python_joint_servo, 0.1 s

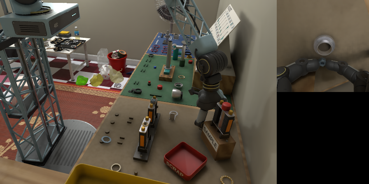R joints -8 78 -40 76 61 38 -95, 855 -233 772, 14 -10 -98, 72 69 3, 12, tips 0 -20 158, 30 113 166, 0 16 160, -30 110 169. Torso joints 620. Base. Camera 634 -916 1359, -10 84 -54, 99 12 0
arm.servo_j([-0.136, 1.353, -0.692, 1.318, 1.071, 0.661, -1.664])
arm.gripper.move(0.012)
arm.move_thumb(0.000, -0.020, 0.158)
arm.move_index(0.030, 0.113, 0.166)
arm.move_middle(0.000, 0.016, 0.160)
arm.move_ring(-0.030, 0.110, 0.169)
torso.move(0.620)
base.move(0.000, 0.000, 0.000)

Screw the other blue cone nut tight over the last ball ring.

arm.servo_j([-0.137, 1.350, -0.692, 1.323, 1.071, 0.660, -1.665])
arm.gripper.move(0.000)
arm.move_thumb(0.000, -0.016, 0.156)
arm.move_index(0.030, 0.105, 0.171)
arm.move_middle(0.000, 0.010, 0.157)
arm.move_ring(-0.030, 0.109, 0.169)
